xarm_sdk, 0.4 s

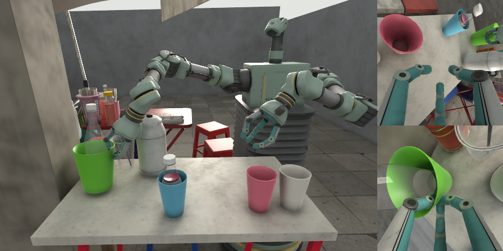R 482 -696 133, 1 -52 -86, -1 86 -52, 1, tips 0 -11 146, 6 4 144, -6 4 144. L 487 -238 181, 14 -66 -74, 15 -72 67, 40, tips 0 28 147, 24 -14 146, -24 -14 146. Camera 1145 -437 459, -95 -1 -32, 0 100 -2
right.set_servo_cartesian([482.2, -696.4, 132.8, -148.9, 0.3, -179.0])
right.set_gripper_position(6)
right.move_thumb(0.0, -11.5, 145.9)
right.move_index(5.8, 3.9, 143.8)
right.move_middle(-5.7, 4.1, 143.8)
left.set_servo_cartesian([486.8, -238.4, 180.9, 137.6, -0.3, 12.0])
left.set_gripper_position(237)
left.move_thumb(0.0, 27.8, 146.6)
left.move_index(24.3, -13.9, 146.2)
left.move_middle(-23.9, -13.9, 146.1)

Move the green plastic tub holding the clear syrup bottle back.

right.set_servo_cartesian([481.7, -694.6, 118.0, -149.0, 0.2, -179.1])
right.set_gripper_position(17)
right.move_thumb(0.0, -13.4, 146.1)
right.move_index(7.5, 4.3, 143.8)
right.move_middle(-7.3, 4.5, 143.8)
left.set_servo_cartesian([486.7, -238.4, 180.9, 137.6, -0.3, 12.0])
left.set_gripper_position(239)
left.move_thumb(0.0, 28.3, 146.5)
left.move_index(24.4, -14.0, 146.1)
left.move_middle(-23.9, -14.1, 146.0)
